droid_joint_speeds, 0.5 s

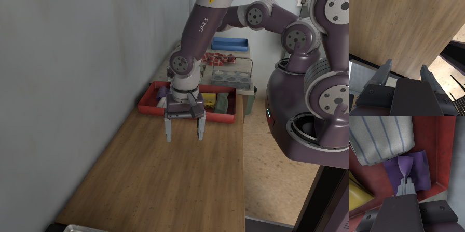R joints 30 72 18 47 17 29 -134, 575 -449 822, 28 0 -96, 96 1 28, 4. L joints -7 14 27 114 0 24 -63, 373 147 995, 1 0 -100, -94 -34 -1, 79. Torso joints 776. Base. Camera 251 685 1419, 23 -81 -55, -97 -26 -2

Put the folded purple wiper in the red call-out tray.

[0.00, 0.00, 0.00, 0.00, 0.00, 0.00, 0.00, 0.96, 0.00, 0.00, 0.00, 0.00, 0.00, 0.00, 0.00, 0.16, 0.000, 0.000, 0.000, 0.000]
